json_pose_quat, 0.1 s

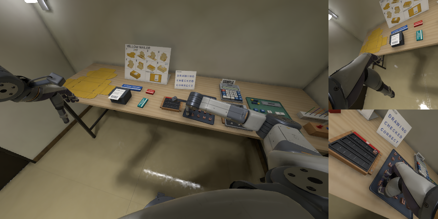R 568 -307 20, -1 0 -100, 87 -50 0, 7, tips 15 30 124, 16 60 126, 7 44 75, -10 41 66, -21 39 59. L 518 260 257, 0 0 -100, -100 0 0, 96, tips 15 12 123, 21 -106 124, 4 -106 125, -13 -107 122, -28 -104 102. Base. Camera 127 -21 573, 66 -18 -73, -26 -96 0
{"right": {"position": [0.568, -0.307, 0.020], "rotation": [0.000, -0.866, -0.501, 0.003], "gripper": 0.007, "thumb": [0.015, 0.030, 0.124], "index": [0.016, 0.060, 0.126], "middle": [0.007, 0.044, 0.075], "ring": [-0.010, 0.041, 0.066], "little": [-0.021, 0.039, 0.059]}, "left": {"position": [0.518, 0.260, 0.257], "rotation": [0.000, -0.707, 0.707, 0.000], "gripper": 0.096, "thumb": [0.015, 0.012, 0.123], "index": [0.021, -0.106, 0.124], "middle": [0.004, -0.106, 0.125], "ring": [-0.013, -0.107, 0.122], "little": [-0.028, -0.104, 0.102]}, "base": [0.000, 0.000, 0.000]}

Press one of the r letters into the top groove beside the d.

{"right": {"position": [0.570, -0.307, 0.035], "gripper": 0.000, "thumb": [0.016, 0.039, 0.121], "index": [0.017, 0.050, 0.122], "middle": [0.007, 0.044, 0.073], "ring": [-0.010, 0.041, 0.064], "little": [-0.021, 0.039, 0.058]}}
